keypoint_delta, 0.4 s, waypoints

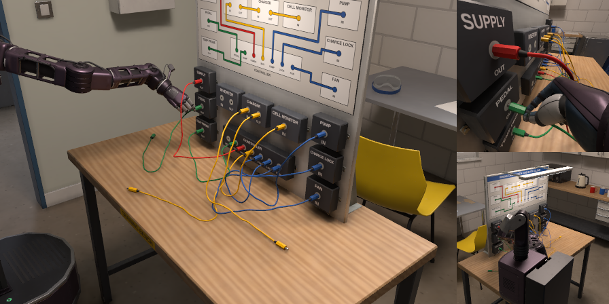R -136 594 1548, 51 78 35, 57 -1 -82, 0, tips 12 32 106, 13 48 106, 5 37 62, -8 34 55, -18 33 50. Base. Camera 1568, 0 45 89, 100 0 0

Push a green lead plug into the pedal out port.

R506497509501500500501500500t503521491i504479491m500500497r500500497l500500497 B500500499
